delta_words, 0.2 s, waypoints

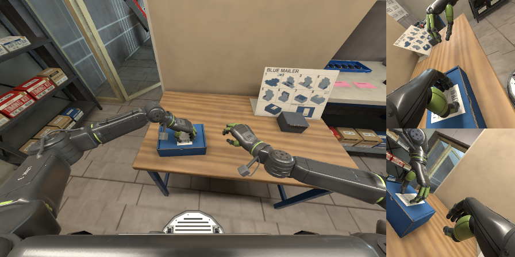R 150 457 335, -25 82 52, -37 -58 72, 18, tips 15 30 125, 21 63 126, 4 63 125, -12 64 121, -28 66 110. L -37 521 364, 0 100 1, -97 1 -23, 40, tips 15 -19 124, 21 -74 125, 4 -74 125, -12 -75 121, -28 -77 109. Base. Head 0 50. Camera 624, 0 77 64, 100 0 0

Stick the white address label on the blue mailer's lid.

R right 10 up 2 away 2 tipnear 1 ccw 1 open 1t500500500i500501500m500500500 L down 13 near 2 tipaway 0 open 1t500500500i500500500m500500500r500500500l500500500 B500500500
